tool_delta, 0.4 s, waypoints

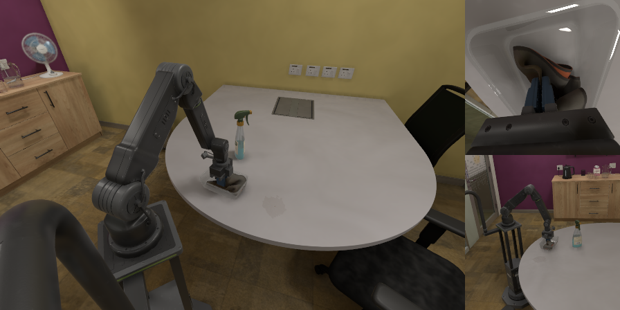R -45 621 693, 0 100 0, 51 0 86, 4. Camera 654, 0 57 82, 100 0 0

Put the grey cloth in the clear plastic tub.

R500500500500500500530
